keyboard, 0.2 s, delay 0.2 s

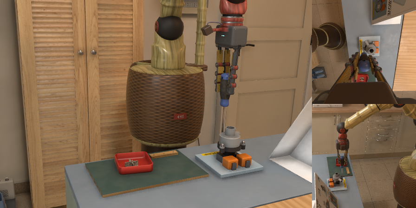R 217 207 1006, -1 100 1, 39 1 -92, 30. Base. Camera 445, 0 26 97, 100 -2 0

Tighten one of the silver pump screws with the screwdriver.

> s1 e25 x9
